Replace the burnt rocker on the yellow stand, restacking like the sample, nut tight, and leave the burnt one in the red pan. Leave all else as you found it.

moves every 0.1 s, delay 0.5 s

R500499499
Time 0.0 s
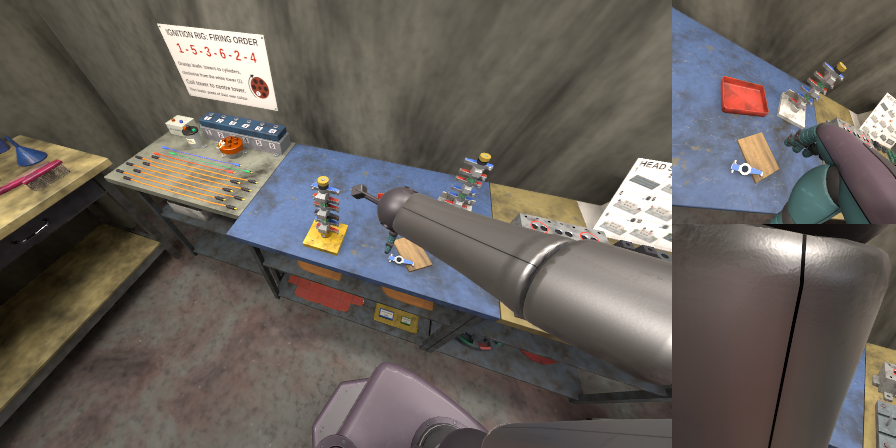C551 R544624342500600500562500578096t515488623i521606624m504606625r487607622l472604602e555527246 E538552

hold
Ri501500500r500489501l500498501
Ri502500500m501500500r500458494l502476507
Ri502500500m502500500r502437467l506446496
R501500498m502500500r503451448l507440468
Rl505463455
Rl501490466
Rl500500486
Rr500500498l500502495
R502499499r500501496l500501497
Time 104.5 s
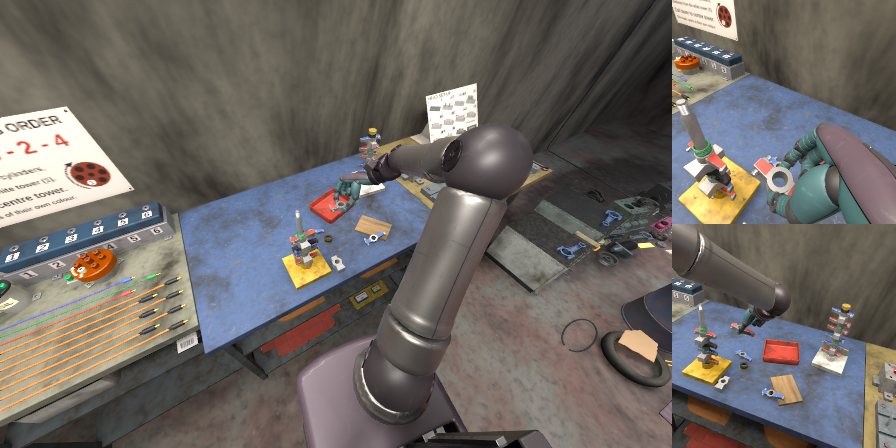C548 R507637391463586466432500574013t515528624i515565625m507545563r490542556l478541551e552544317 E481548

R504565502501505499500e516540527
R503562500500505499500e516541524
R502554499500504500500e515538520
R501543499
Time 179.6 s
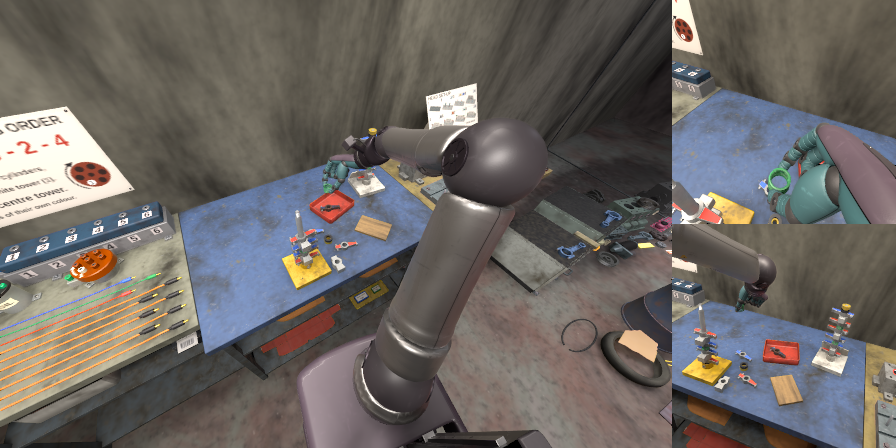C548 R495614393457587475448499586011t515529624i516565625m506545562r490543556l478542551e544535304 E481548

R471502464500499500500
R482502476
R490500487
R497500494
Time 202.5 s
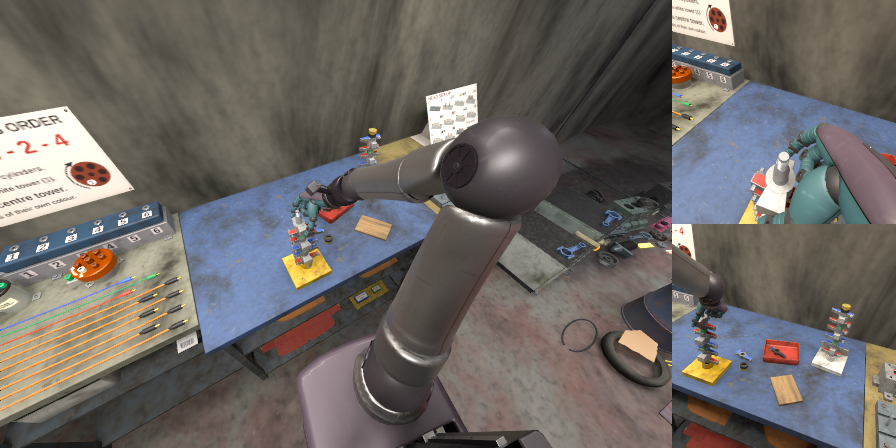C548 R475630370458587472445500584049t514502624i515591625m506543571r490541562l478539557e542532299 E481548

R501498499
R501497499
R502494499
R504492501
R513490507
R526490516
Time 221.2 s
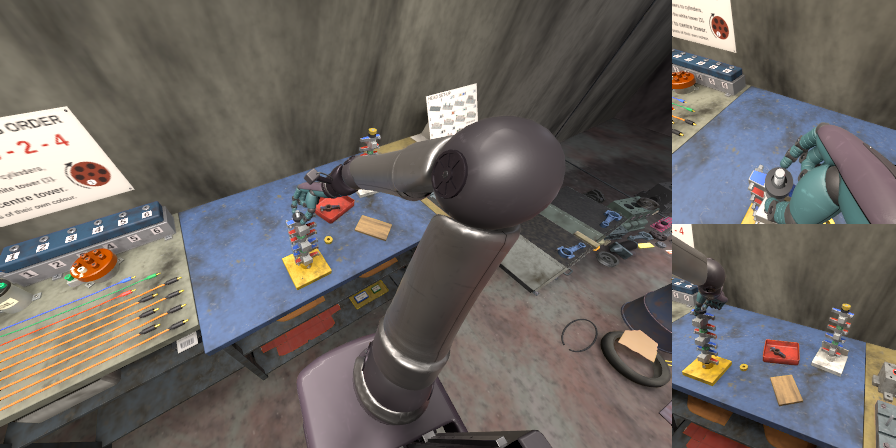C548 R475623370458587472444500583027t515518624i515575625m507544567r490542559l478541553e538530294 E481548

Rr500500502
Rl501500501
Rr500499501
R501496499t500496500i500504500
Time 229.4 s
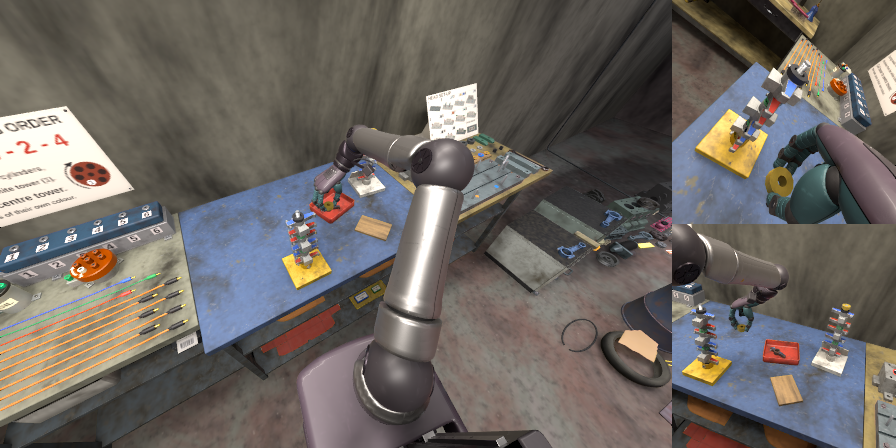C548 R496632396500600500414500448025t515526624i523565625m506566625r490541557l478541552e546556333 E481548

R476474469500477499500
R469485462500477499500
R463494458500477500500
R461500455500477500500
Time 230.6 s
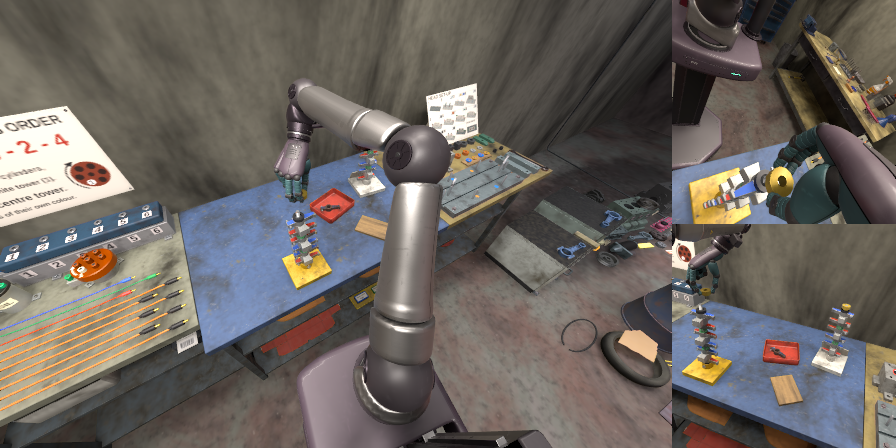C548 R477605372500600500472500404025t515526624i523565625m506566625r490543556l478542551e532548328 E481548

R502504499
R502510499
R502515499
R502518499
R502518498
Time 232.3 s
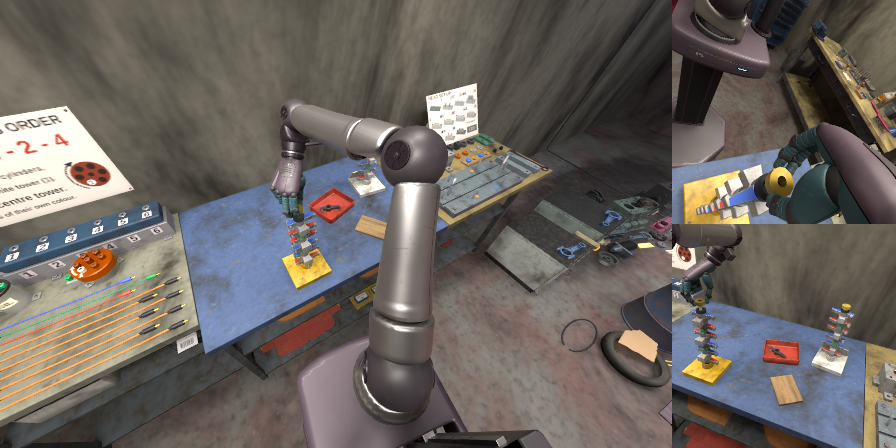C548 R475615369500600500476500403025t515525624i523565625m506566625r490543556l478542551e533549329 E481548

R501504499
R501503499500504500500
R501502499500522500500
R501501499500543500500e515480475
R501500499500560501500
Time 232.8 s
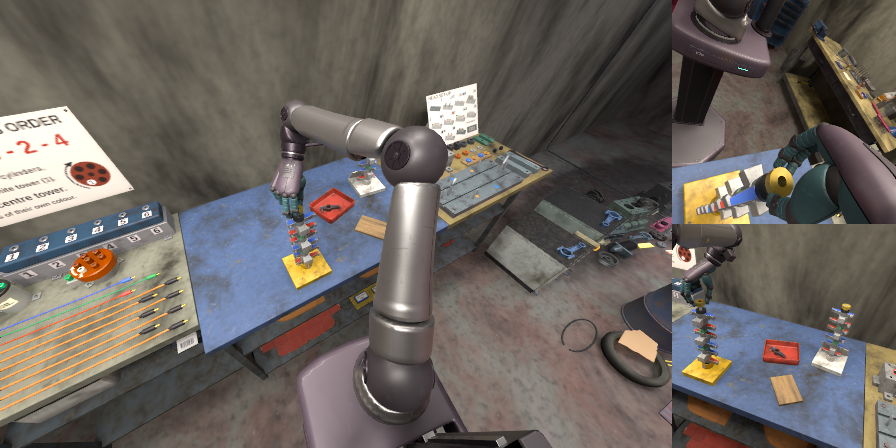C548 R475616369500600500476500403025t515525624i523565625m506566625r490543556l478542551e533550330 E481548

R500500499500568501500
R500500499500571501500
R500500499500572500500
R500500499500572500500
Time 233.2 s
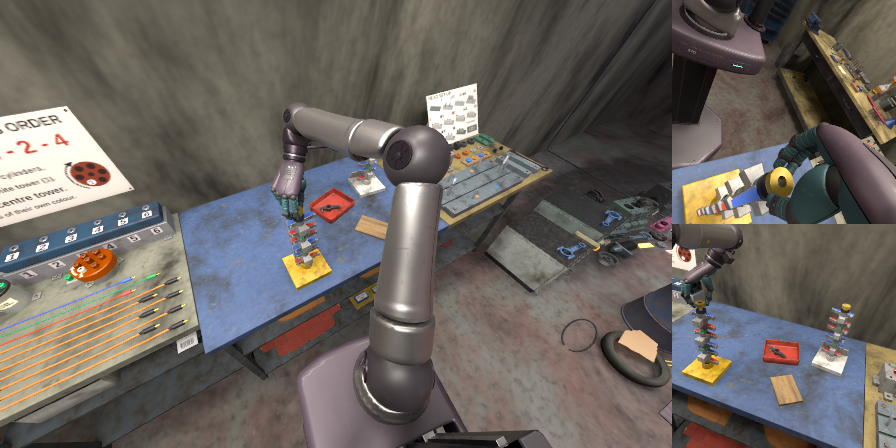C548 R475617369500600500465500406025t515525624i523565625m506566625r490543556l478542551e533549329 E481548

R501501500500572500500
R501501500501571501500
R501501500501569501500
R502500499501561500500
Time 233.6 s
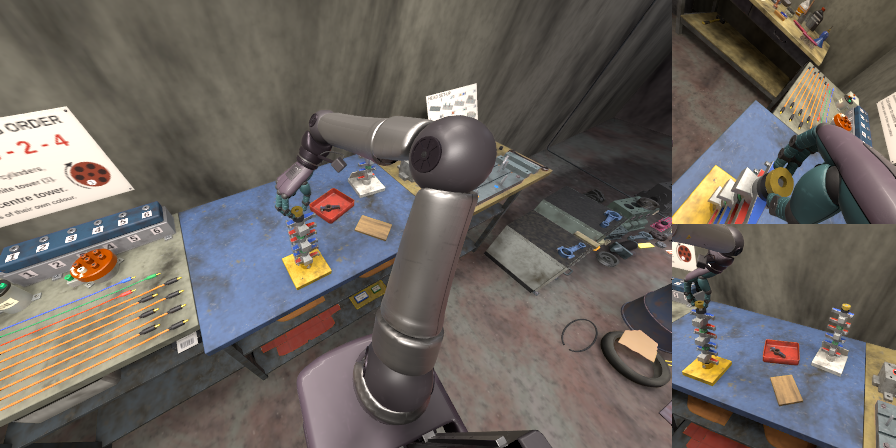C548 R474617369500600500407500462025t515525624i523565625m506566625r490543556l478542551e538537310 E481548

R502501499501551500500
R502501499501543500500
R501501499501539500500e489498479
R501501499500538500500
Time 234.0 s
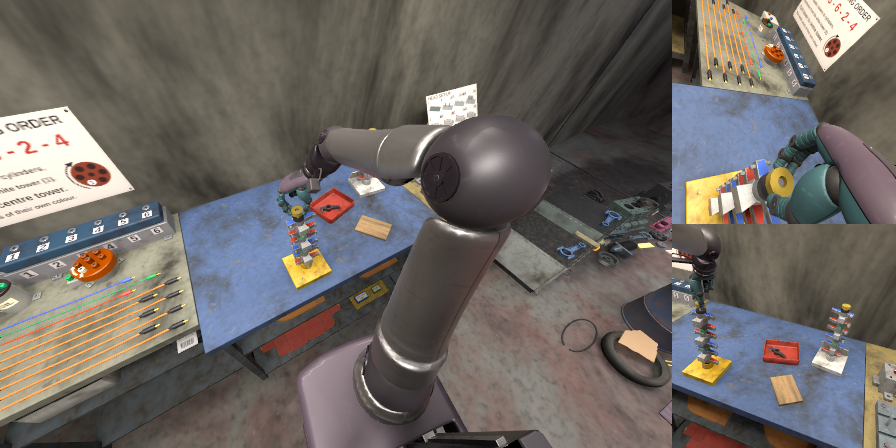C548 R474617370500600499408501539025t514525624i523565625m506566625r490543556l478542551e533528289 E481548

R501500498500537500500
R501501499500537500500
R501501499501538500500
R501501499501542500500
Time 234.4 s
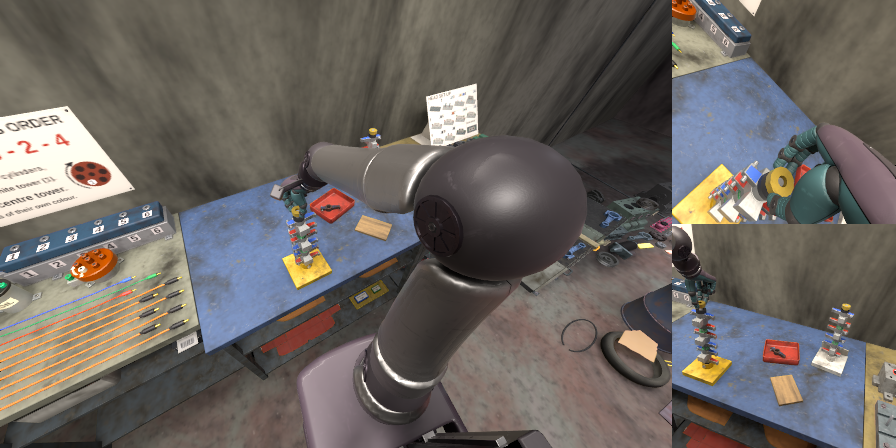C548 R475617370500600500440500580025t515526624i523565625m506566625r490543556l478542551e529527278 E481548

R502500499501546499500
R502500499501552499500
R502500499500559499500
R502501499500566499500
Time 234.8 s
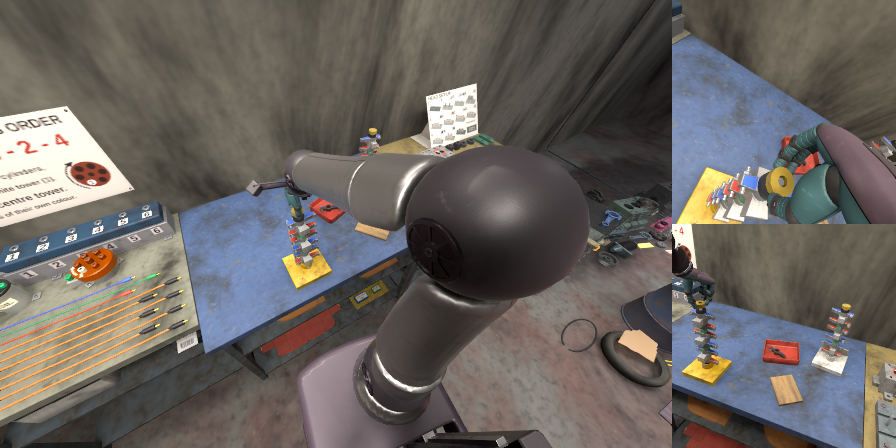C548 R474617370500600499477501597025t514526624i523565625m506567625r490543556l478542551e526527276 E481548

R502501499500570499500
R502500499500571499500
R502500499500572499500
R501500498500572499500
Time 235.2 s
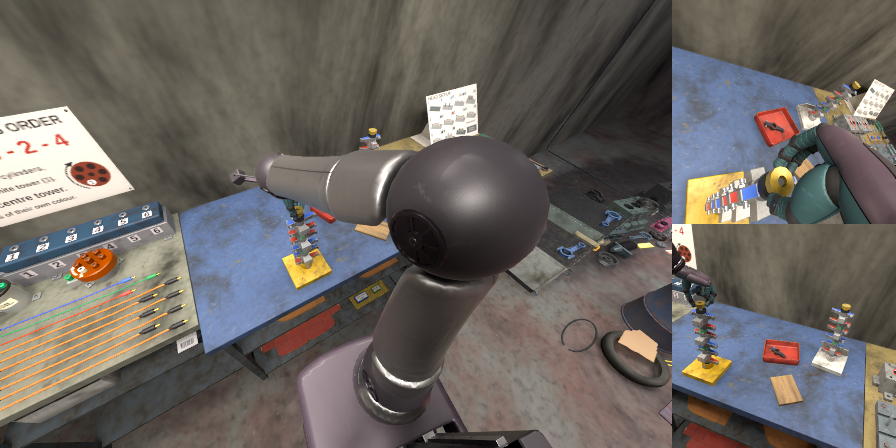C548 R475617370499600500531501595025t515526624i523565625m506567625r490543556l478542551e522527282 E481548

R501501498499572499500
R501501498499570499500
R501500498499567500500
R501500498499557500500t501511498i499494499m500494498
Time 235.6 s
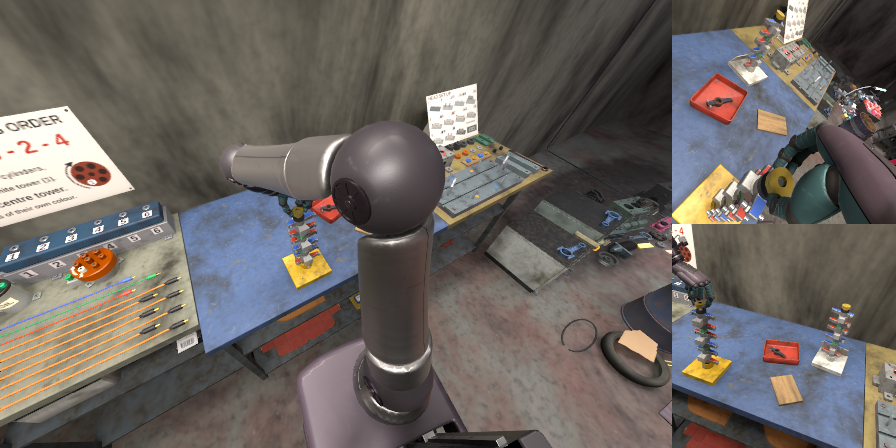C548 R475617370499600500588501547025t515526624i523565625m506566625r490543556l478542551e510532296 E481548

R501500498499540500500t500501500i500499500m500499500
R501500499499523500500t500498500i500502500m500502500
Rt500496500i500504500m500504500
Rt500494500i500509500m500507500r500499502l500499501
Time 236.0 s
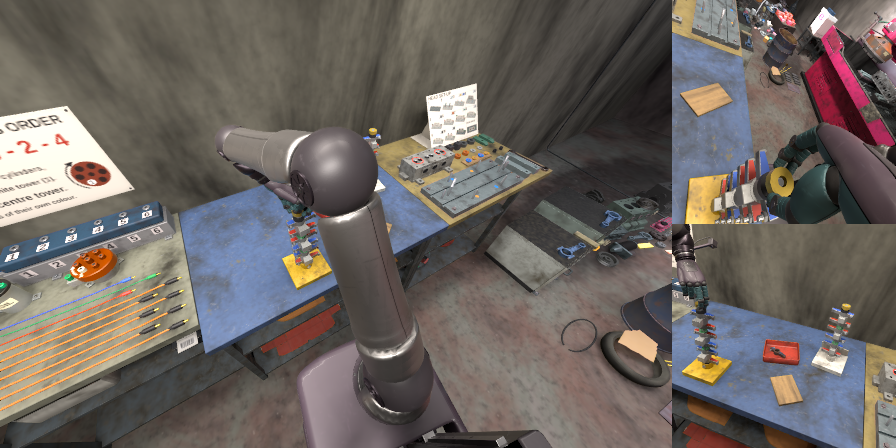C548 R475617370500600500596500471025t515526624i523565625m506566625r490543556l478542551e500540309 E481548

Ri500509500m500507500r500498504l500499503
Rt500497500i500505500m500504500r500496505l501498506
Rr500498506l501499504
R501500499r500500504
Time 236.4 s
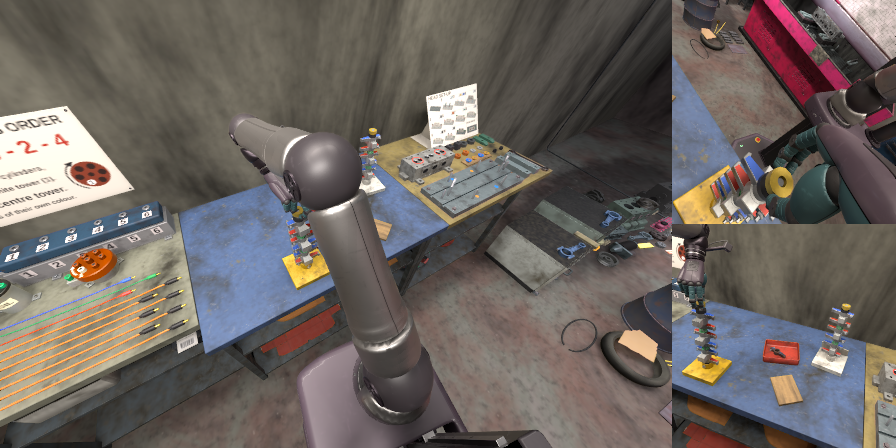C548 R475617370500600500579500439031t515523624i524568625m506569625r490543556l478542551e498544313 E481548

Rr500501503l500500502
Rr500500502
R502500499r500500502
Rr500500502l500500502
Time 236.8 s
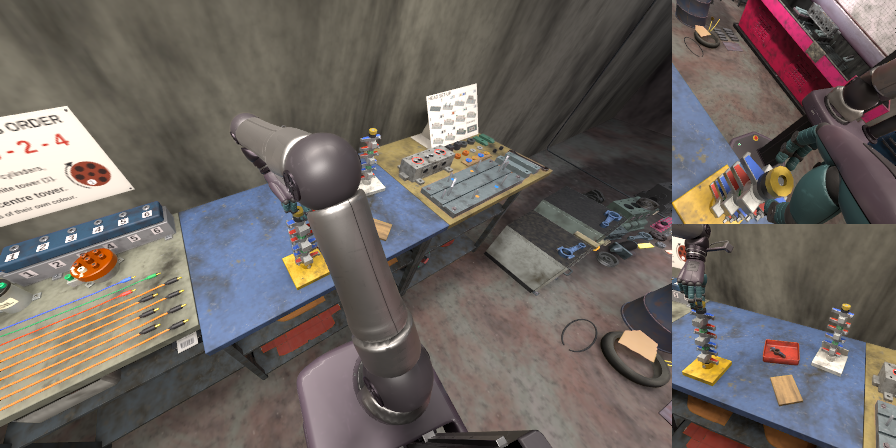C548 R475617370500600500579500439042t514518624i524575625m506575625r490540561l478540556e498544314 E481548

hold
Rl501500501
Rl501499501
hold
R502499499500498500500
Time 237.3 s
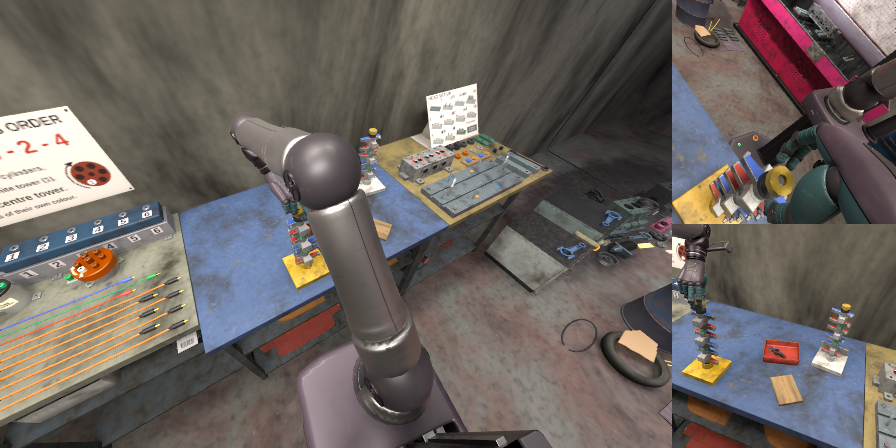C548 R475617370500600500579500439042t514518624i524575625m506575625r490540566l478540558e498544314 E481548

R502500499500481500500
R501500499500459500500
R501499499501441500500
R501498499501432500500
R501498499501429500500
R501499499500428500500e535475461
R501499499500428499500
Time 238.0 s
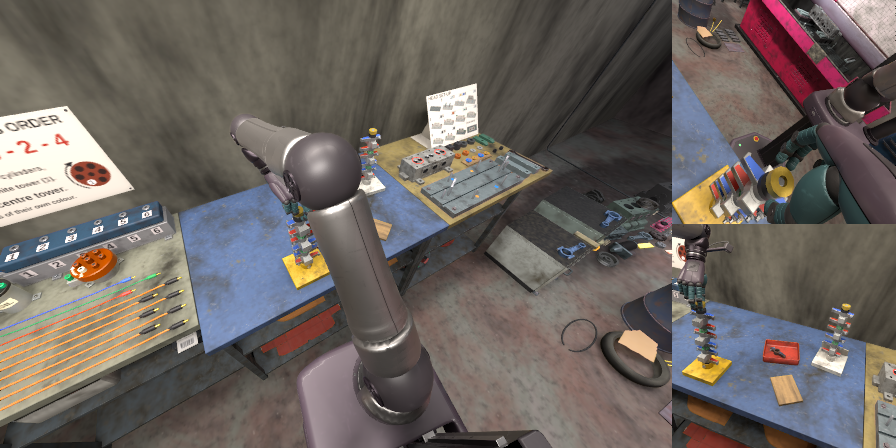C548 R475618370500600499584500446042t515518624i524575625m506575625r490540566l479539560e499542311 E481548

R501499499501429499500
R501499499501429500500
R501499499501429500500
R502498499501434500500
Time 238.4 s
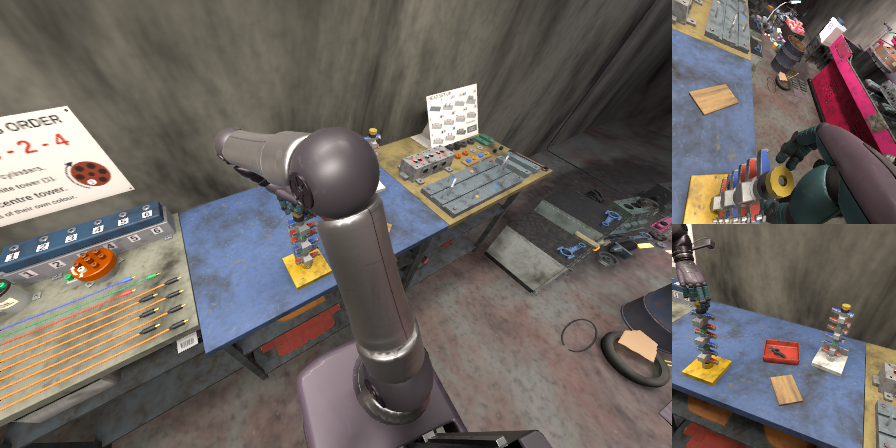C548 R475617370500600500600500506042t515518624i524575625m506575625r490540566l479539560e503536303 E481548

R502499499501441500500
R502499499501448501500
R501499499501455501500
R502498500501460501500
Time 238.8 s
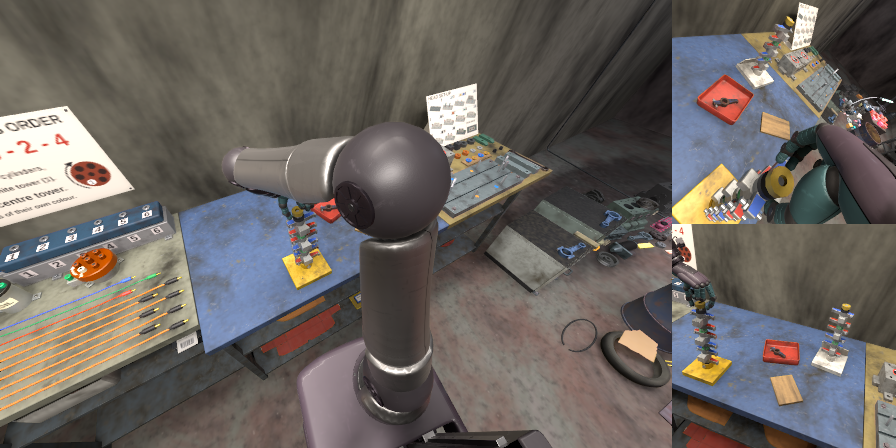C548 R475618370500600499558500582042t515518624i524575625m506575625r490540566l479539560e519528286 E481548

R502498500501463501500
R502498501501465501500
R502499501501464500500
R501499501501463500500e507501514
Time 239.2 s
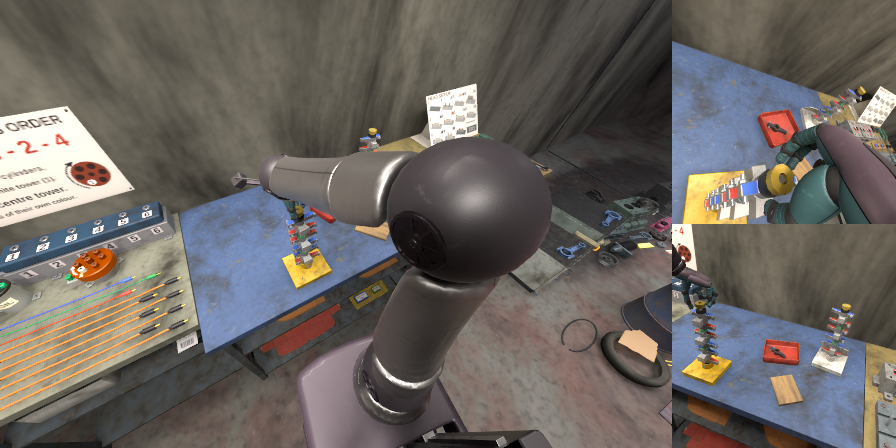C548 R475618370501600499495501600042t515518624i524575625m506575625r490540566l479539560e526527277 E481548

R501499500500462500500
R501498500500458501500
R500498500500448501500
R500498500500439501500e520510551
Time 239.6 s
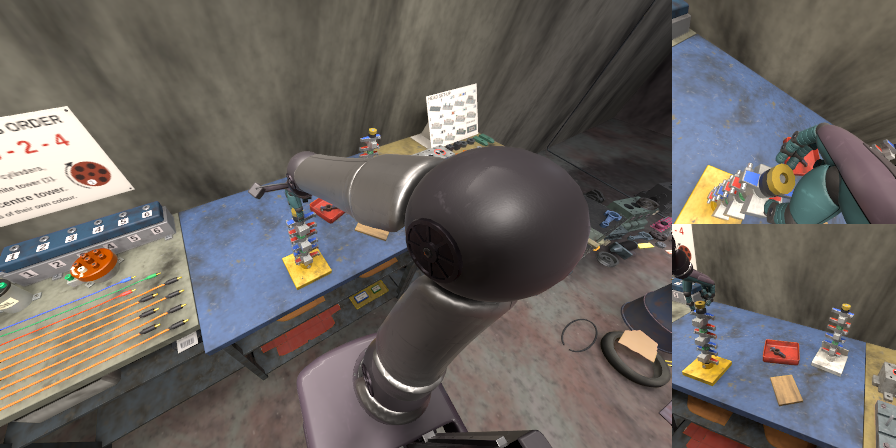C548 R475618370500600500456500590042t515518624i524575625m506575625r490540566l479539560e527527276 E481548

R500499500500432501500
R501499500500429502500
R502500500500428501500
R502500500500428501500
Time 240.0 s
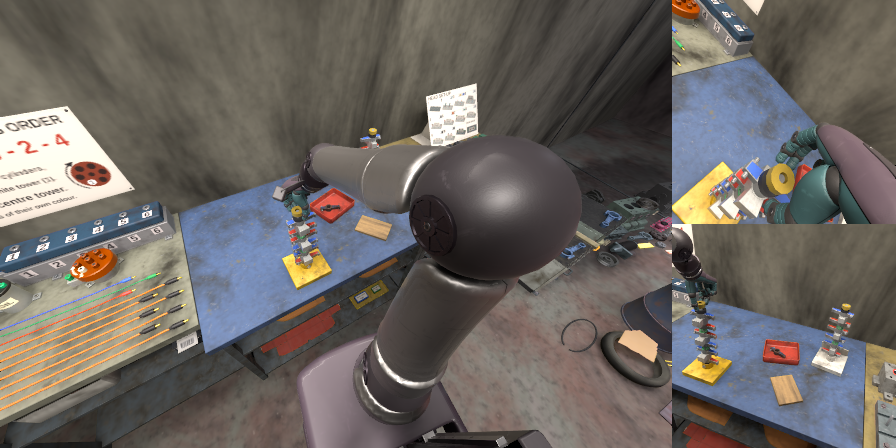C548 R475618370501600500422501563042t515518624i524575625m506575625r490540566l479539560e530527284 E481548

R502500499500428500500t500501500
R502500499500429500500
R501500499500429499500
R501501499500430499500
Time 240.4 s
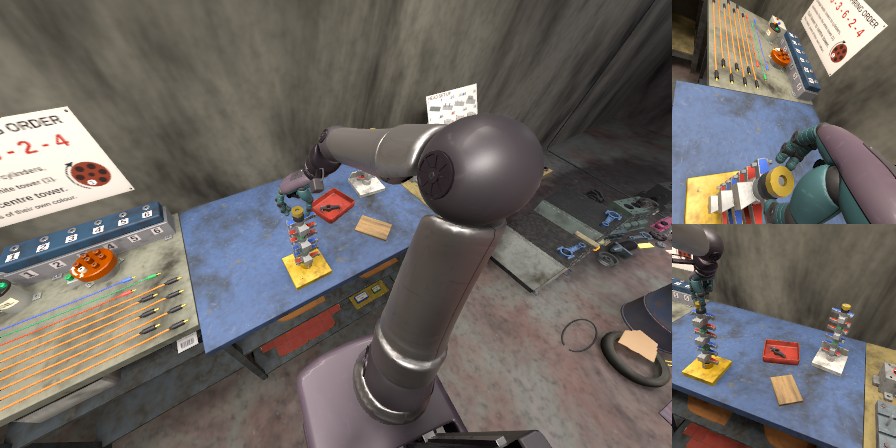C548 R474617370500600500400500495042t515518624i524575625m506575625r490540566l479539560e537533303 E481548

R500501499500432498500
R500501499500439498500t500505500i500495500m501495500
R500500499500456498500
R501500499500473499500t500505500i500495500m500495500
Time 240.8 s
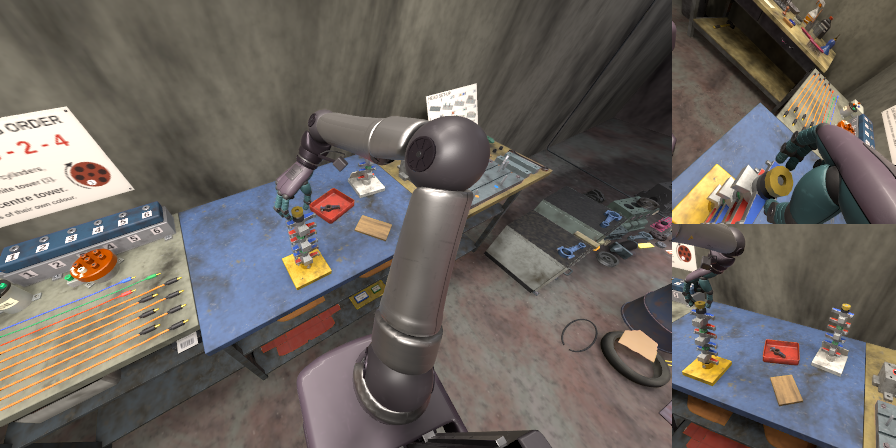C548 R475617369499600501434500425042t515519624i524575625m506575625r490540566l479539560e536544323 E481548

R501499499500488499500t500504500i500495500m500495500
Rt500504500i500495500m500495500
Rt500499500i500494500m500495500
R501500499500506500500t500503499i500498499m500499499
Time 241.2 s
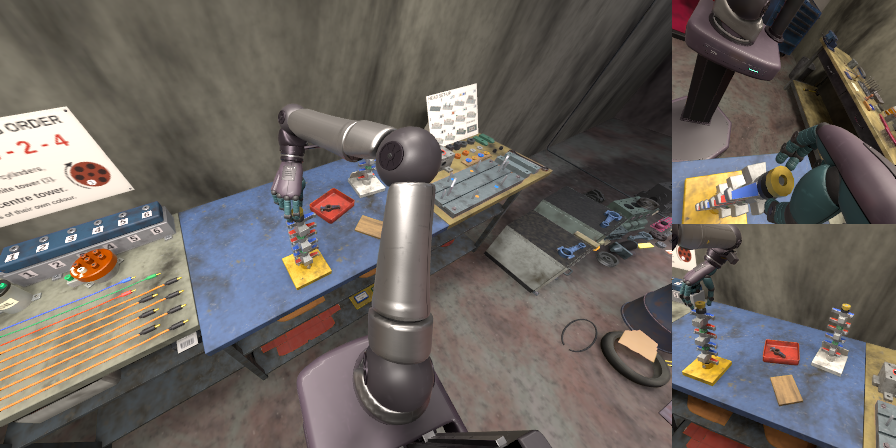C548 R475618369499600500501500400037t515521624i524573626m506572625r490540566l479539560e528552332 E481548

R501500500500527500500t501512497i499495498m500496498r500500498l500500498
R501500500501548500500t502520495i499492498m499492497r500500497
R501499499500564500500t502522493i498490497m499490496r500500497l501500497
R501499499500570500500t502521494i498489497r500500497
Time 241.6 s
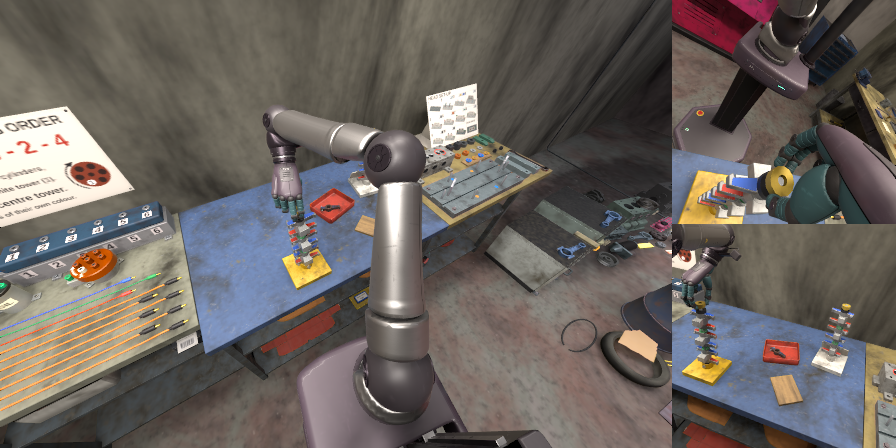C548 R475617369500600499517500401029t515524625i524568626m507568626r490540566l479539560e526553333 E481548

R501499499500572500500m500489496r500500497l501501497
R501499499500573501500t501521494r500500497
R501499499500573501500r500500497l500500498
R501499499500573501500r500501497l500500498
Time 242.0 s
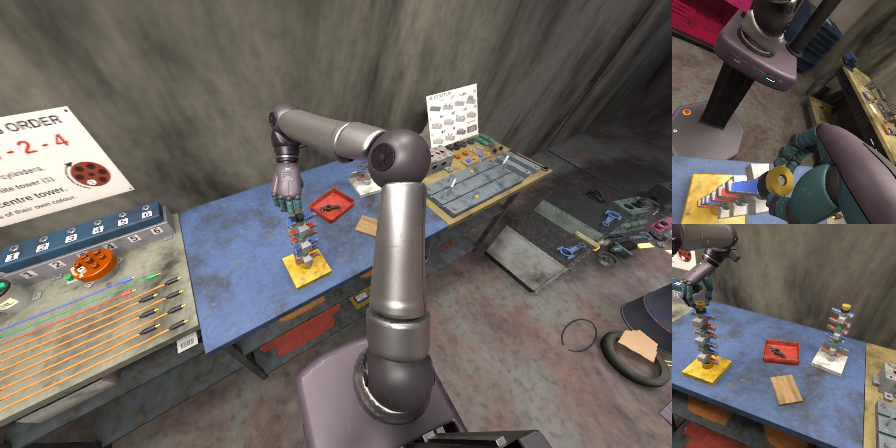C548 R475618370500600500495500400026t515526624i524567625m506567625r490540564l479539558e529552332 E481548

R501499499500573500500
R501499499501572500500r500501498l500501498
R501499499501570500500
R501499499501567500500
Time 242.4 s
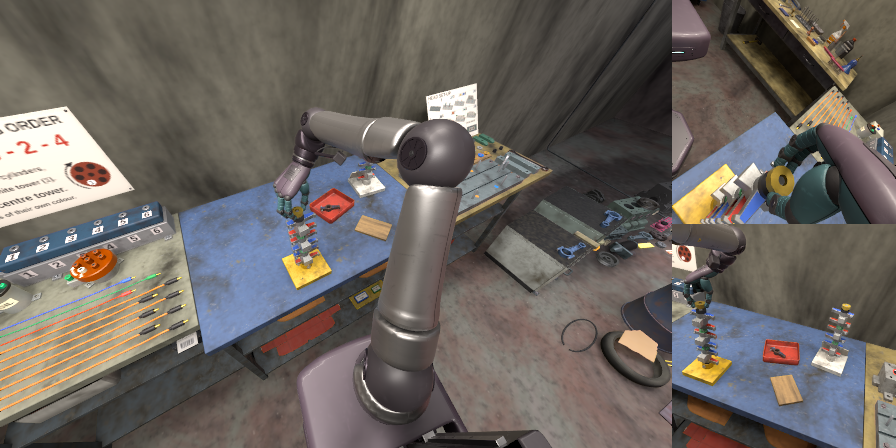C548 R475618369501600500426500433025t515526624i523566625m506567625r490540561l479540555e537542319 E481548

R501499499501558500500r499501499l500501499
R502499499501548500500
R502499499501540500500
R501499499501537500500r500501499e490499481
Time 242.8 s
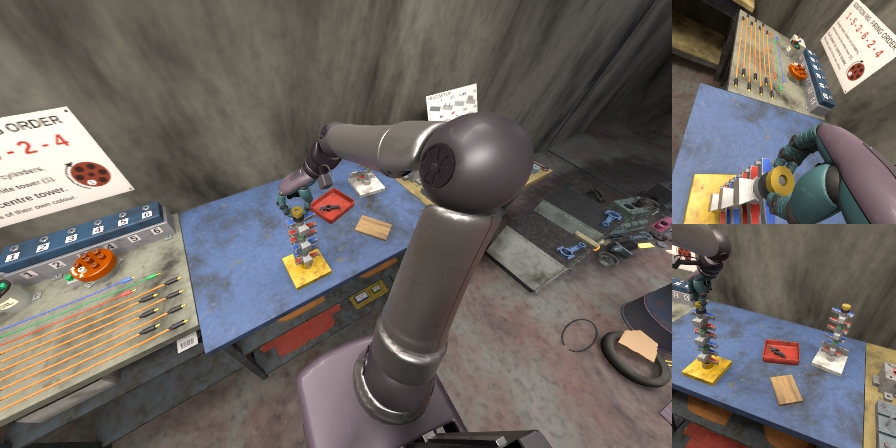C548 R475618370500600499401501517025t515526624i523566625m506567625r490541558l479540552e534529292 E481548

R501499499501536500500
R501499499501535500500
R501499499500536500500
R501499499500536500500
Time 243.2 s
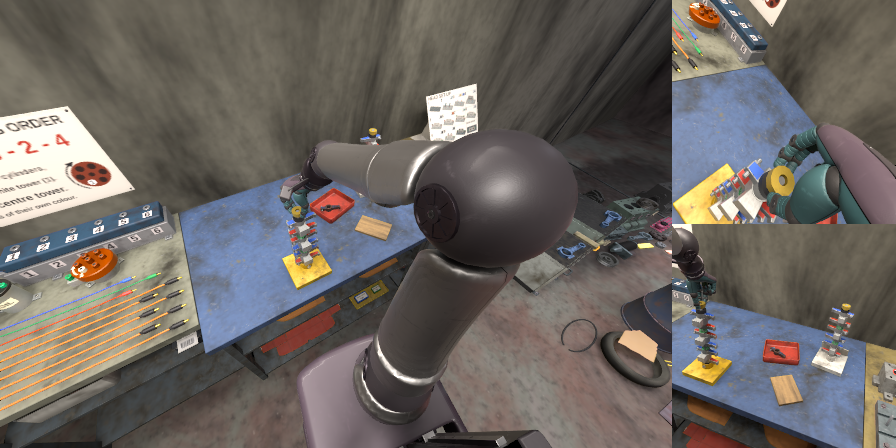C548 R475618370500600499431501573025t515527624i523566625m506567625r490542557l478541551e529527279 E481548

R501499499500541500500
R502499499501546499500
R502499500501553499500
R502499500500560499500
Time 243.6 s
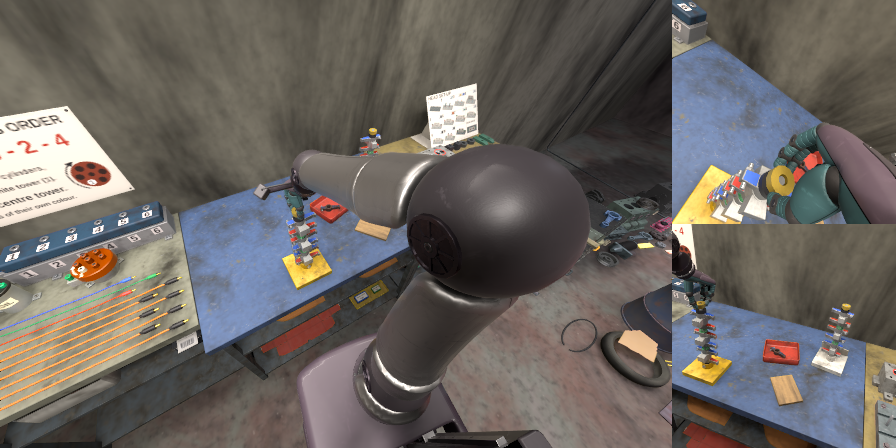C548 R475618370500600500460500592025t515527624i523566625m506567625r490543556l478541551e527527276 E481548

R502499500500567499500e463510539
R501499499500571499500
R501499499500573499500
R501499499500573499500
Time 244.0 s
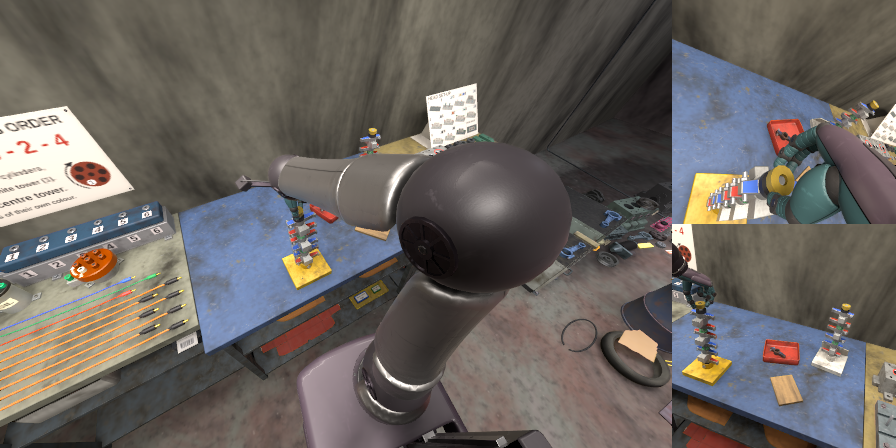C548 R475618370499600499509501600025t515527624i524567625m506567625r490543556l478541551e524527280 E481548

R501499499500573499500
R501499499500572500500
R501499499499571500500
R501499499499569500500
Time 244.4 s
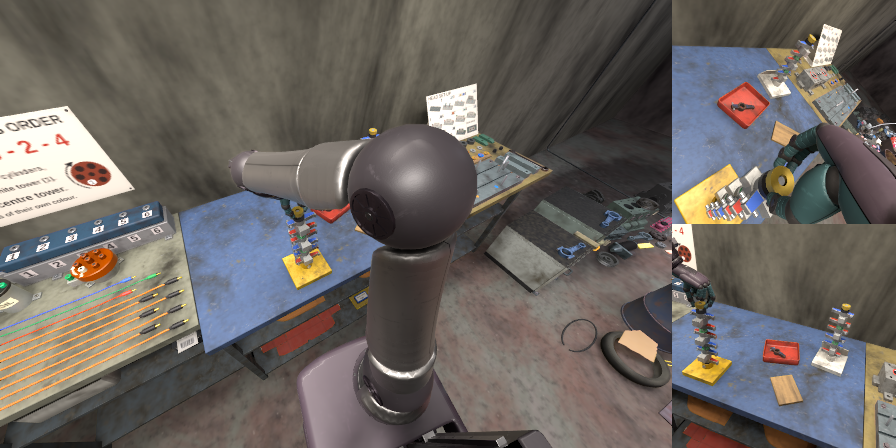C548 R475618370499600500573501568025t515526624i523566625m506567625r490543556l478541551e512531293 E481548

R501499499499561500500t500514497i499493499m500493498
R501499499500544500500t500503500i500498500m500498500
R501499499500526500500t500498500i500501500m500501500e501508514
R501500499500512500500t500497500i500503500m500503500
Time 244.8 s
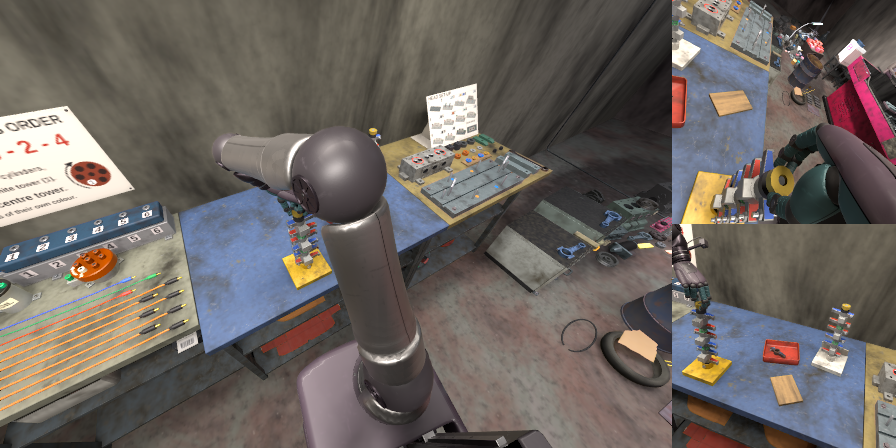C548 R475618370500600501600500493025t515526624i523566625m506567625r490543556l478541551e500539306 E481548

Rt500494499i500507499m500506499r500500501l500500501
Rt500494499i500508499m500507499r500500503l500500503
Rt500496500i500505500m500504500r500499503l500499503
Rr500498506l501498505
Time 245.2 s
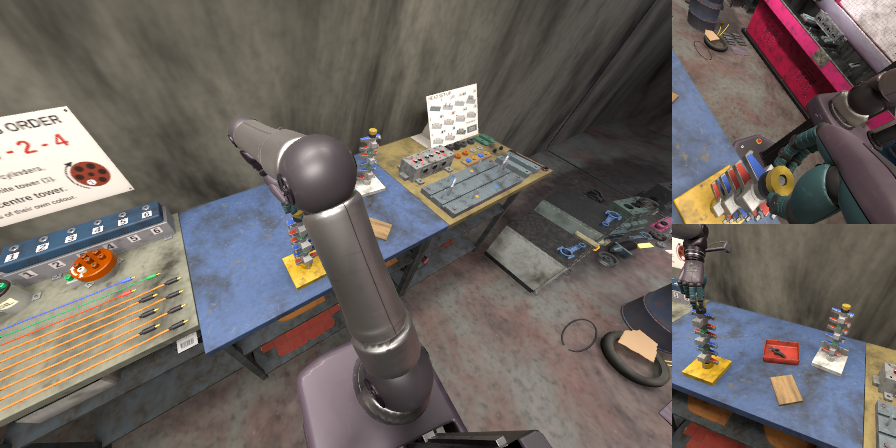C548 R475618370500600500579500438027t515526625i524567626m507567626r490543556l478541551e497544312 E481548

Rr500499504l501498504
Rr500500504l500500503
R502499499r500500502l500500502
Rr500500502
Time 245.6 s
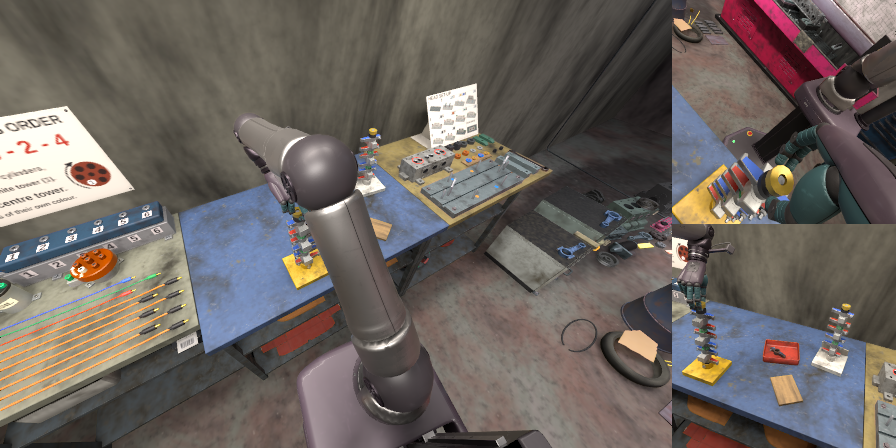C548 R475618370501600500572499430039t515520624i524573625m507573625r490543557l478541552e497545314 E481548

R502498500
Rr500500501l501500501
Rr500499501
hold
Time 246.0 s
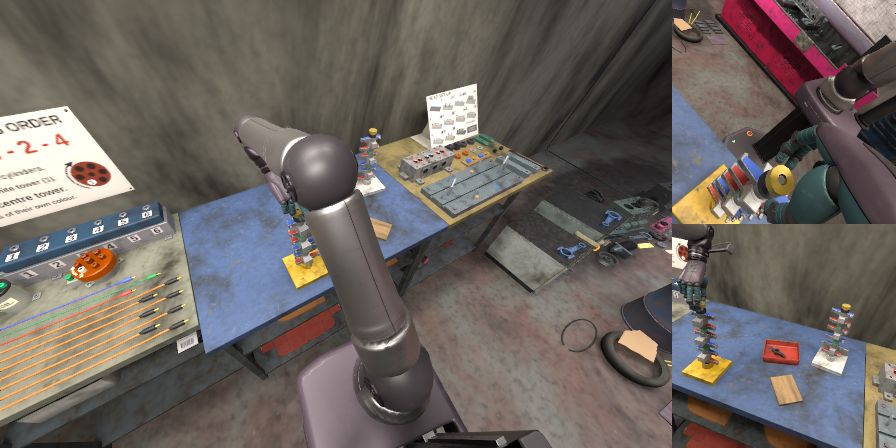C548 R475618370501600500572499431042t515518624i524575626m507575625r490541564l478540558e497545314 E481548

hold
R502500499500478501500
R502500499500455501500
R501499498500436500500
R501498498500429500500
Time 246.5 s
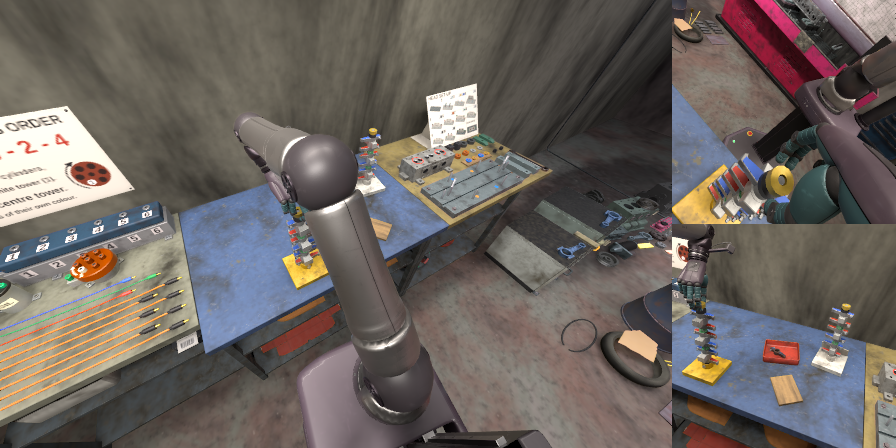C548 R475618370501600500572499431042t515518624i524575626m507575625r490540566l479539559e497545314 E481548

R501498499500427499500
R502499500501426499500
R502499499501426499500
R501499499501426500500
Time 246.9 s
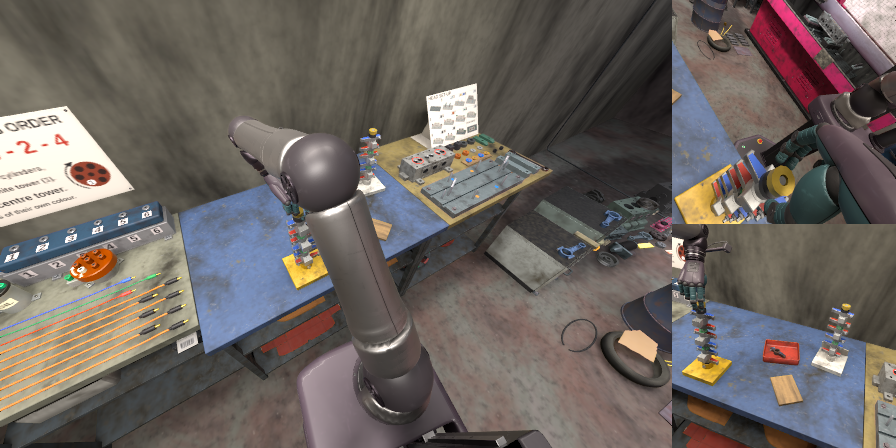C548 R475618370499600500592500461042t515518624i524575626m507575625r490540566l479539559e499541309 E481548

R501499498500426500500
R501499499500427500500
R501499498501433500500
R502499499501440500500
